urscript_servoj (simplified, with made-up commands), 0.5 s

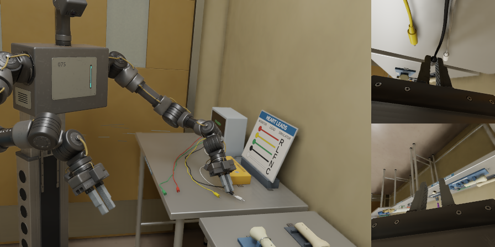R joints 53 38 -42 90 -66 -39 92, 683 -280 173, 62 18 -76, -28 96 0, 24. L joints 42 35 -35 63 -43 -25 47, 717 352 39, 63 -22 -74, 39 92 6, 12. Torso joints 845. Base. Camera 1401 -898 688, -58 77 -26, 78 62 9
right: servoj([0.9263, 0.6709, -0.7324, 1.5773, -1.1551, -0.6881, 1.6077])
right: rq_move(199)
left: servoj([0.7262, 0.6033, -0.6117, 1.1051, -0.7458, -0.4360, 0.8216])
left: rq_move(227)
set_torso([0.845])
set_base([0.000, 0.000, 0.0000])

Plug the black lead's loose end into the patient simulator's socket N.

right: servoj([0.9259, 0.6712, -0.7324, 1.5784, -1.1551, -0.6887, 1.6082])
left: servoj([0.6271, 0.8121, -0.6262, 1.6220, -0.8413, -0.6557, 0.8497])
left: rq_move(255)
set_base([0.000, 0.000, 0.0001])
